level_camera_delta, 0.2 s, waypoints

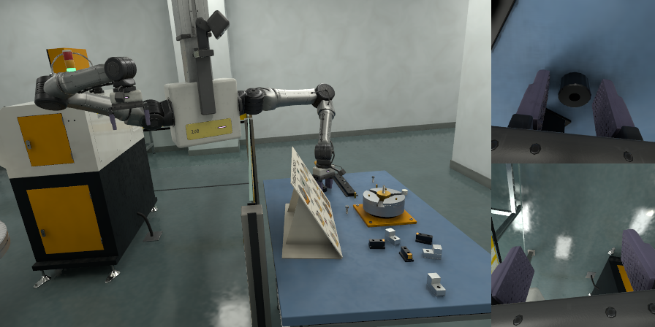R -392 165 1069, 0 100 0, -94 0 -35, 94. L 322 607 1457, 0 100 0, -87 0 -50, 48. Base. Camera 628, -3 30 95, 100 9 0

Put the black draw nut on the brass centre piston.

R500500500 L499500500500500500460 B500500500
